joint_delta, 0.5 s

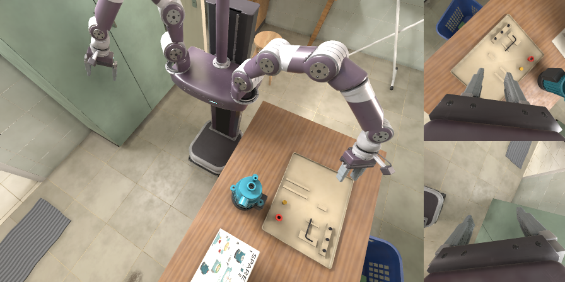R joints 43 -8 20 122 1 21 99, 323 -430 354, 32 -29 -90, 54 -73 42, 94. L joints 81 32 23 71 28 41 116, 211 704 269, 34 21 -92, 58 -82 3, 46. Torso joints 749. Base. Camera 640 377 1004, -37 -25 -89, -50 86 -3

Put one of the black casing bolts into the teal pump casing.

R500500500500498499502500 L537742443333412431713500 B500500500
